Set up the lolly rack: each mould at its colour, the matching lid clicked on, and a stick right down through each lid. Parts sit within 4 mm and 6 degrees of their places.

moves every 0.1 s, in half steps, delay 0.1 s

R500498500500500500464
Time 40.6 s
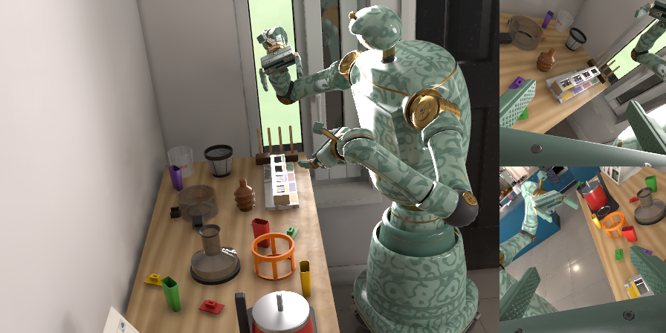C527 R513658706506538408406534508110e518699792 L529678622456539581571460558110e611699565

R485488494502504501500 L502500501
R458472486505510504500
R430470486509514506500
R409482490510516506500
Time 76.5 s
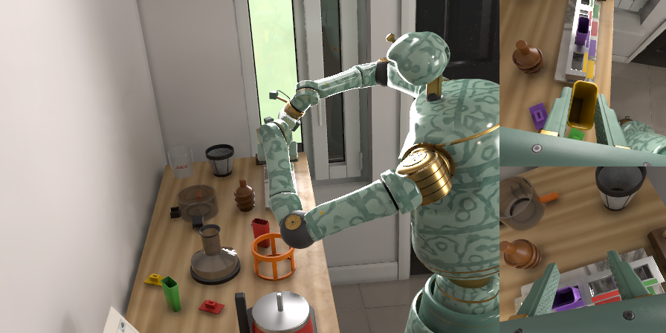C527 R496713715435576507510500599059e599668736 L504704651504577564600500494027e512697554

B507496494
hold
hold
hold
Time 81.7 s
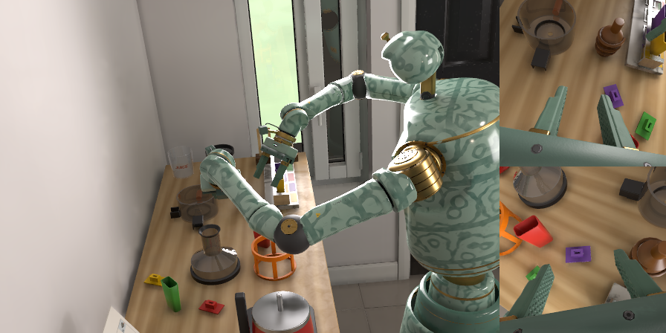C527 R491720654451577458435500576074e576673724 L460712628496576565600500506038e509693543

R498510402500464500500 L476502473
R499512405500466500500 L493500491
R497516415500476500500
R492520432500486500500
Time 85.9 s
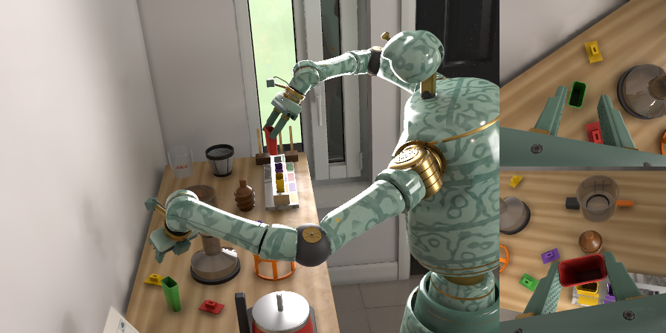C527 R498693686439576479468500595050e591658734 L429710557464583542576500565038e517683516

R526526598500522500500e556512528
R523538595500522500500e550512522
R518550586501522498500e538524517
R506570567502524501500e520530510
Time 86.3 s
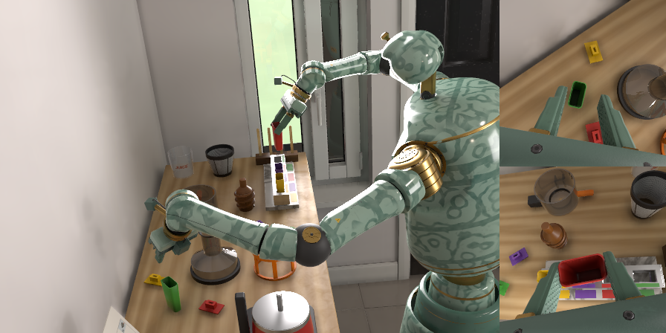C527 R503701710436576491486500599050e606662742 L429710557463583542576500565038e517683516

R494586549502522501500
R483582528500514500500 L498498499500498500500
R481570510500508500500
R487540499
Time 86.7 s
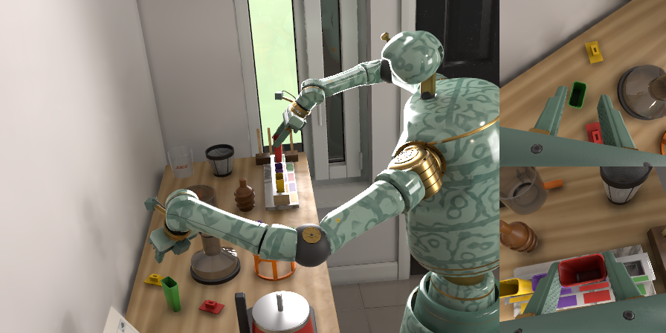C527 R501718717436576498498500600050e605668742 L429710557463583542575500566038e517683516

hold
hold
hold
R504512501
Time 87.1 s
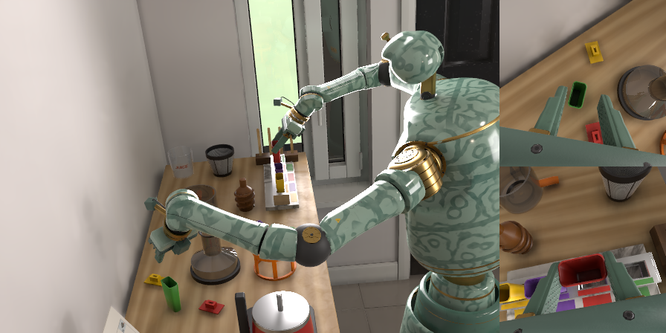C527 R500721717435576499499500600050e603671741 L429710557463583542575500566038e517683516

R506526502
R506532502
R504532501
R501532498 L503498499
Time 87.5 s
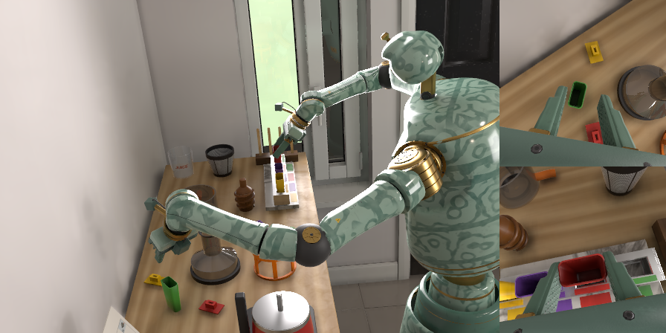C527 R500727717435576499499500600050e604674741 L429710557463583542575500566038e517683516

R501530498
R502524501
R502520501
hold
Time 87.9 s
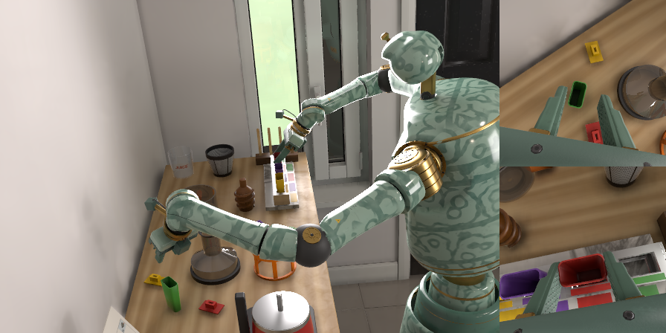C527 R500733717435576499499500600050e603677741 L429710557463583542575500566038e517683516

R501502498
hold
hold
R501500498500500500510
R501500498500500500507
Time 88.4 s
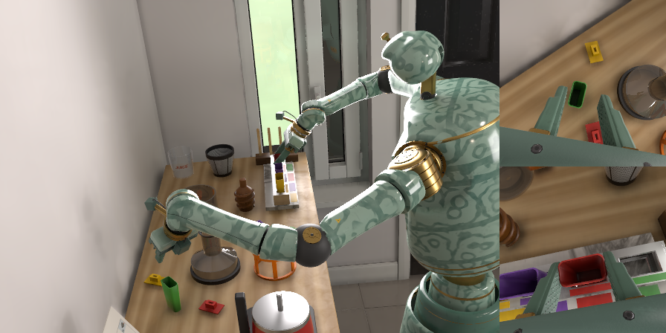C527 R500734717435576499499500600050e603677741 L429710557463583542575500566038e517683516

hold
hold
R502492501 L500502500500500500516
R510468502 L500528500
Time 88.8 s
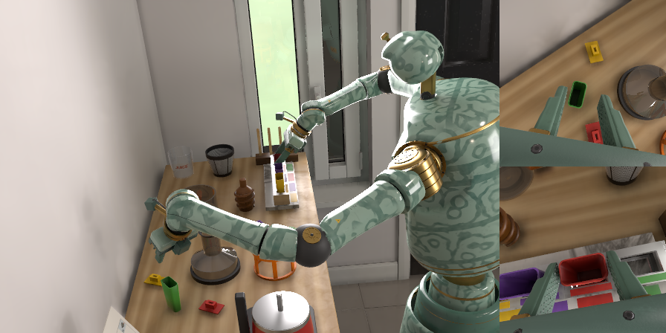C527 R500734717435576499499500600057e603677741 L429710557463583542575500566038e517683516

R519442505 L503556499
R518428524e526460510 L503566499
R512426546 L503560499
R509428559 L502538501
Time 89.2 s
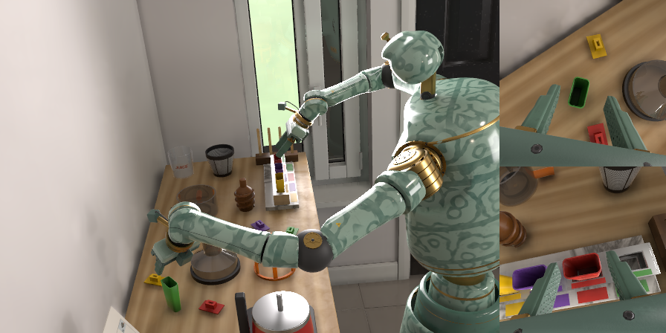C527 R503723719435576499499500600057e607672742 L429720557463583542575500566054e518687516

R510430562
R508428561
R509430559499500502500
R507442552
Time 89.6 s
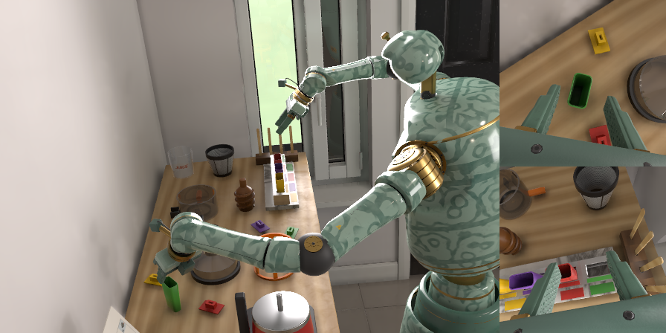C527 R505708733435576499498500600057e612666744 L429725557463583542575500566054e519689516

R504456545
R501474526
hold
R502498501
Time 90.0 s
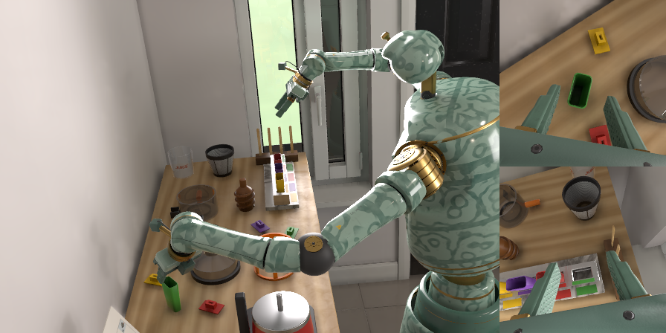C527 R506698742435576499498500600057e614663744 L429725557463583542575500566054e519689516

hold
hold
hold
L493522506500506500494
L487544512500510500500
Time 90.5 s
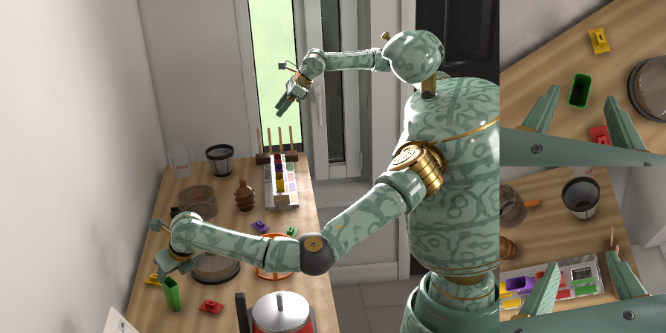C527 R506698742435576499498500600057e614663744 L429725557463583542575500566054e519689516

L486546514
L489536511
L495526507
L496518505
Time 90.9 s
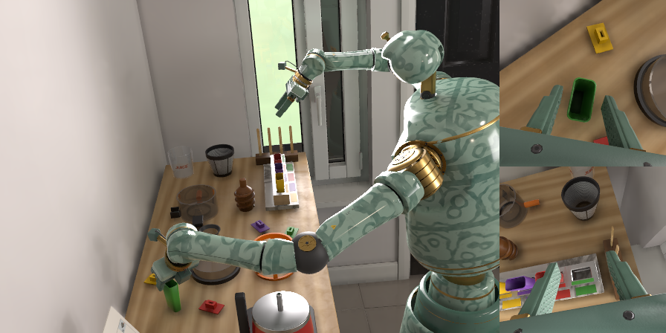C527 R506698742435576499498500600057e614663744 L426734560465583544578500563048e516692522

L499510504
L500502500
hold
L501498498500500500476
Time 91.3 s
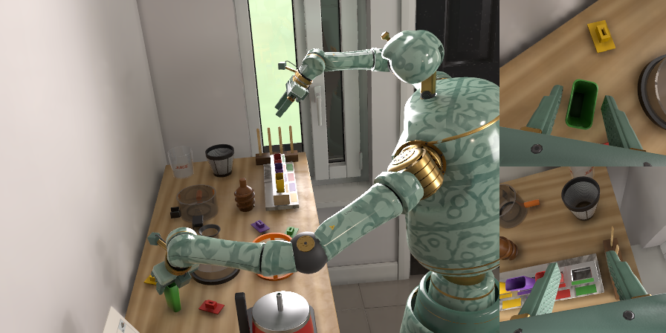C527 R506698742435576499498500600057e614663744 L425737561465583544578500563048e516693523

hold
hold
hold
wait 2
L507462503500502500500e502494490
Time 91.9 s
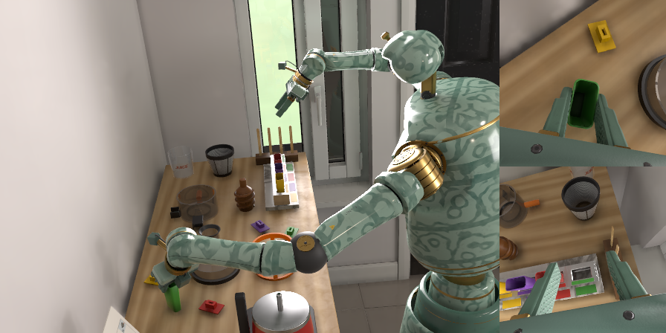C527 R506698742435576499498500600057e614663744 L425737560465583544578500563027e516693523

L517424507500506500500e504480480
L537410515500510500500
L559416525502512501500
L577428534502512501500
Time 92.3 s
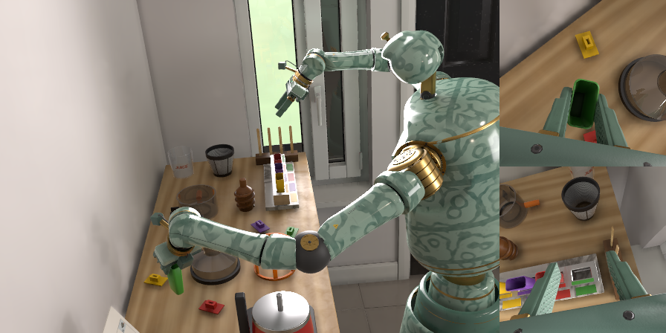C527 R506698742435576499498500600057e614663744 L431722563467583545581501559027e517689519

L585438542501512498500
L588446550501514498500
L590454555503514499500
L591462559503512499500
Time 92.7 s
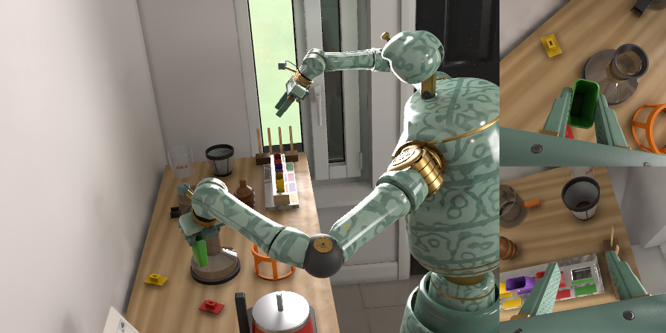C527 R506698742435576499498500600057e614663744 L449709572471583547586501551027e522686509

L590466566501512498500
L589472569501514498500
L585478572503514499500
L581482577503514499500
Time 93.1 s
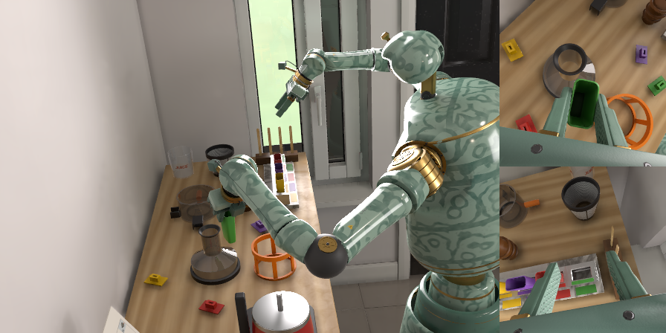C527 R506698742435576499498500600057e614663744 L468703586475583550590501543027e524684507

L581486583501514498500
L578492586501512498500
L573494589501512498500
L567500591501514498500
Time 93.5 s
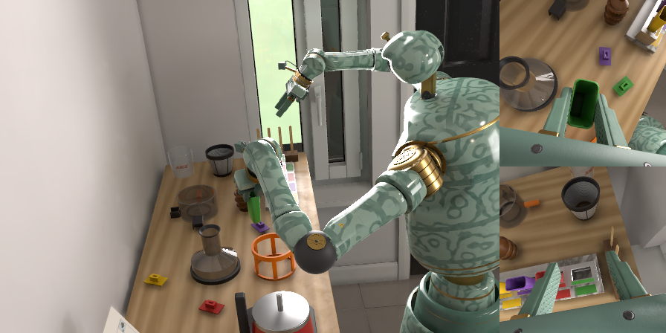C527 R506698742435576499498500600057e614663744 L485701604480583552594500535027e519686513

L561506591502512501500
L550514582502508501500
L536520568502506501500e482524562
R501498498 L519514540
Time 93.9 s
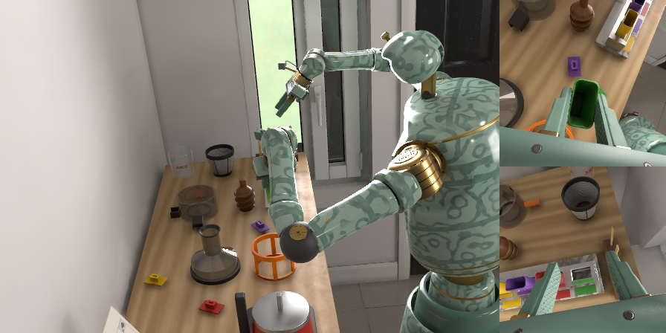C527 R506698742435576499498500600057e614663744 L498704625484583554596500527027e511691531

hold
hold
hold
hold
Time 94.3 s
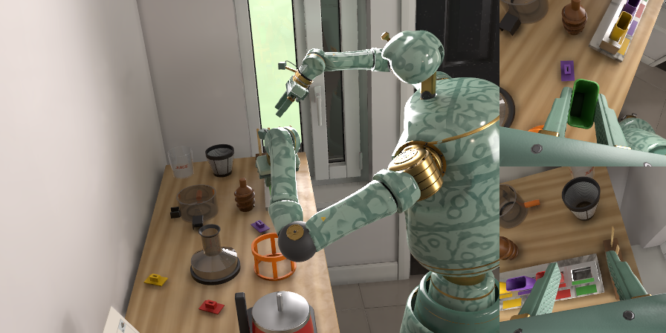C527 R506698742435576499498500600057e614663744 L498704626484583554596500527027e511691533

B502498500
B505493500
B509489500
B513485500
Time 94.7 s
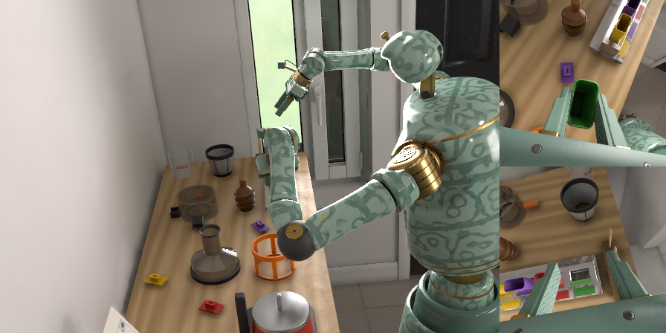C527 R505698744435576499498500600057e614663746 L498704628484583554596500527027e511691534

B516481500
B518478501
B520476501
B521475500
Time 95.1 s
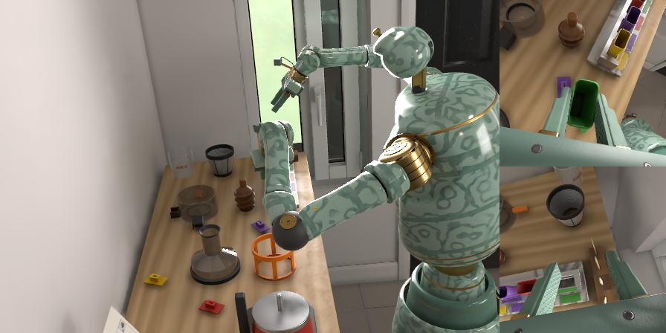C527 R502698755435576499498500600057e611663755 L494704639484583554596500527027e508692544

B521475500
B521475500
B519477500
B517479500
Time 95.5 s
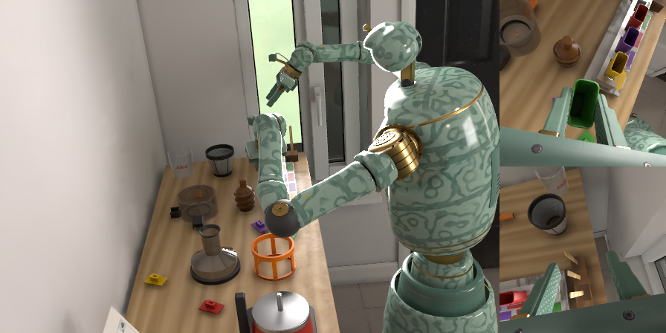C527 R498698769435576499498500600057e607663769 L490704653484583554596500527027e504691558

B515482500
B512485500
B509490500
B505495500
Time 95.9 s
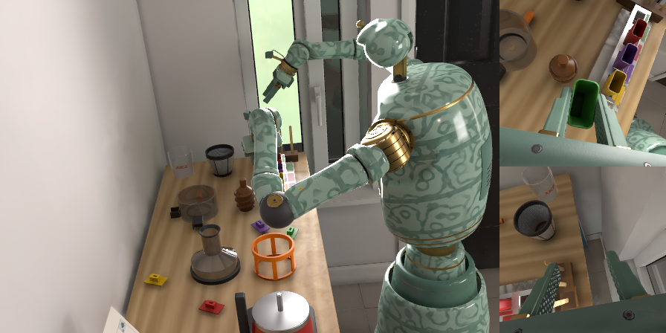C527 R495698778435576499498500600057e604663780 L488705663484583554596500527027e501691568

hold
hold
hold
hold
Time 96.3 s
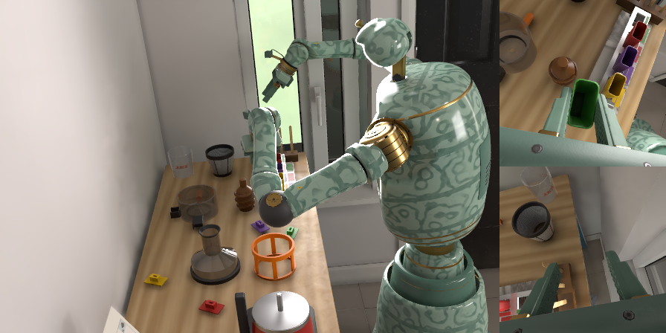C527 R495698779435576499498500600057e603663781 L487704663484583554596500527027e500691570

L520476510500504500500
L542454523500506500500
L559458547500508500500
L566474567500510500500
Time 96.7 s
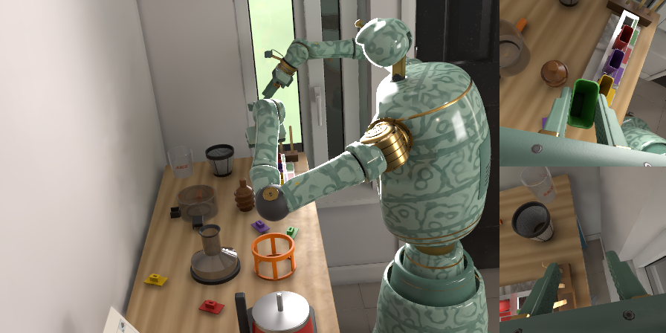C527 R495698779435576499498500600057e603663781 L495698669486583555597500524027e497688577

L564486579500510500500
L559494585500510500500
L553500590500510500500
L546504591500510500500
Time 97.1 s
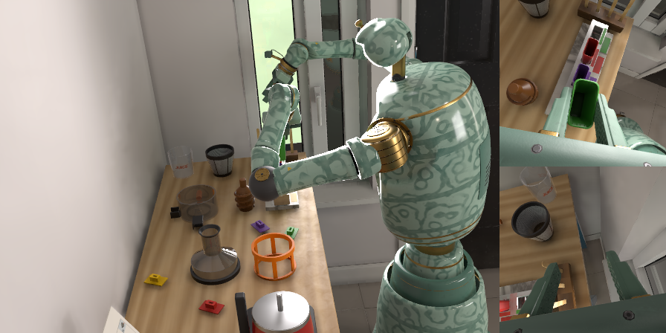C527 R495698779435576499498500600057e603663781 L506696685490583555599501517027e495685592

L539510593503510499500e512508591
L531516596503510499500e519514587
L521528594502510501500e522512580
L510540590502510501500e520504564
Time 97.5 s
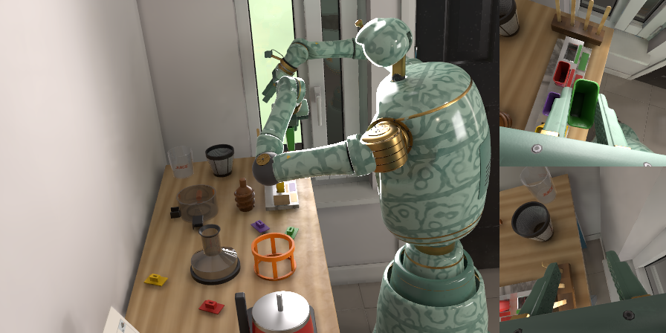C527 R495698779435576499498500600057e603663781 L514699706495583555600500509027e497686612

L499558579502510501500e520516549
L492572564502510501500
L492574546
L494564532502502501500
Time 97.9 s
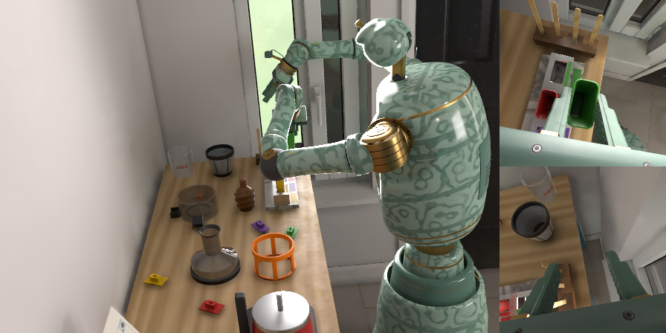C527 R495698779435576499498500600057e603663781 L514713723499583555600500502027e502689624

L496540516
L499514504
hold
hold
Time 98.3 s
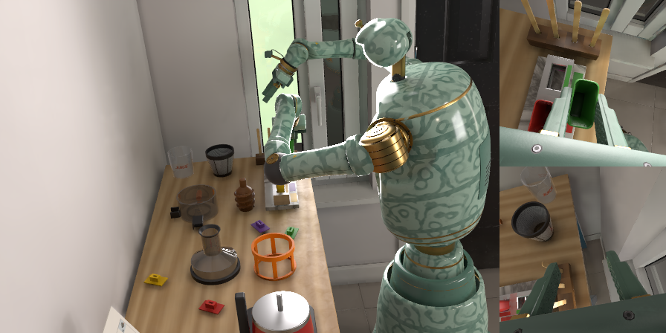C527 R495698779435576499498500600057e603663781 L513720726499583556600500502027e504694627

hold
L474502522
L450506545
L446508550501500498500
L453512542
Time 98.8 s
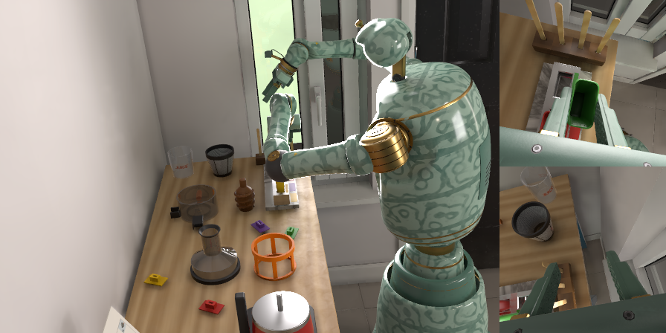C527 R495698779435576499498500600057e603663781 L508721731499583555600500501027e506693630

L472518523
L490524509
L497528501
L501528498
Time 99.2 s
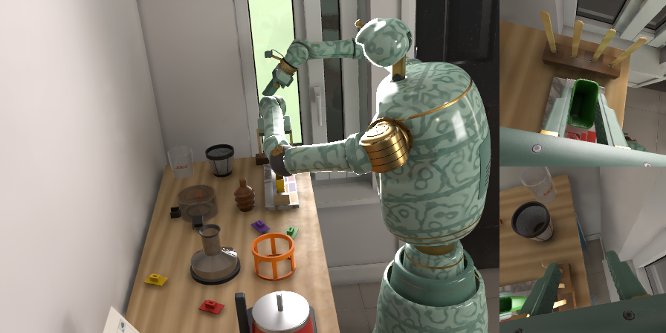C527 R495698779435576499498500600057e603663781 L501725737500583556600499502027e509693635

L501528498
L501526498
L503522499
L500518500
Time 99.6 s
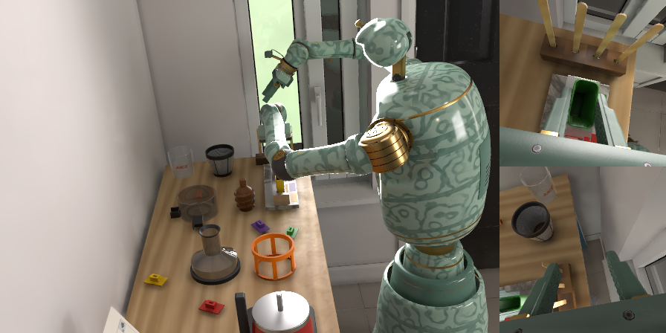C527 R495698779435576499498500600057e603663781 L501732737500583556600499502027e510696635

L500510500
hold
hold
L501500498500500500511
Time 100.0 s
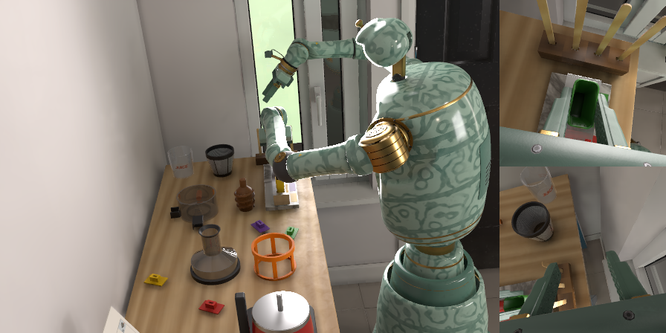C527 R495698779435576499498500600057e603663781 L501734737500583556600499502027e510697635

hold
hold
hold
L501494498
L499464491
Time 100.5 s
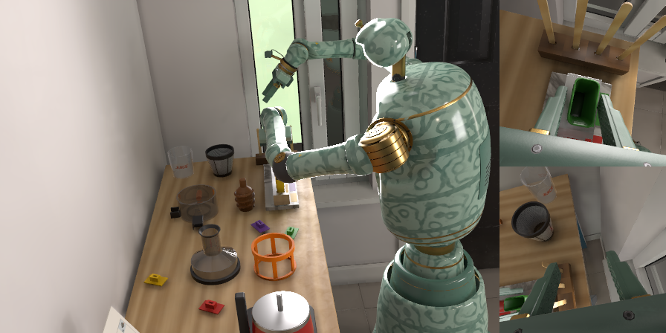C527 R495698779435576499498500600057e603663781 L501734737500583556600499502038e510697635

R501498492500500500497 L495432481500498500500e481472488
R498502461500496500500 L479418472500490500500e476464484
R497508426501492498500 L455420467498484499500e474458479
R496512402501490496500 L435436457498482499500
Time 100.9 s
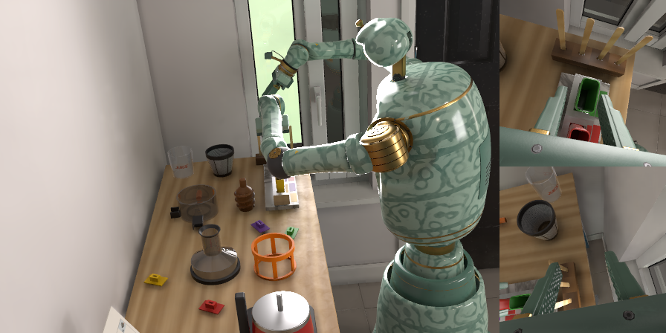C527 R495699773435576497496500600054e603663781 L498720732497583556600499507038e507692632

R496512391501488498500 L422454448500482500506
R495512386499488497500 L418468440500482500500
R496512389499488497500 L418474436500482500500
R496514389500486496500 L421482428500482500500
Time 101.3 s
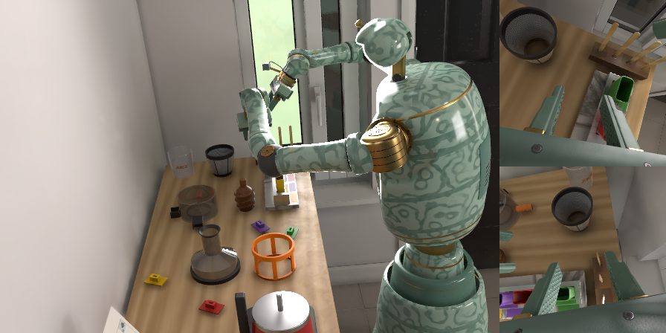C527 R493702750437577492488500599054e597663780 L481710720489583555598499520044e501686624

R496516389501486496500 L424486425500482500500
R496516389501488498500e450494478 L427490422500482500500
R498516390499488497500e446492472 L431492419499482502500
R498516390501488498500 L432494415499480502500e491504441
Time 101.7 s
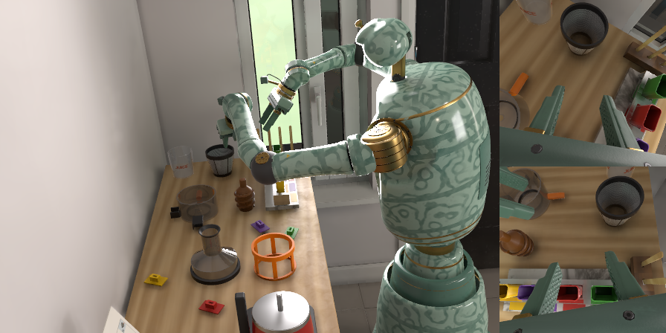C527 R493705725440579487478500598054e586662775 L464708703482583553594499534044e496684611

R500520390501488498500 L435494414500480500500e493504441
R500524390501488498500 L438498411498482499500e495502442
R497524392501488498500 L441498410500482500500
R499526392501486496500 L443498409500482500500
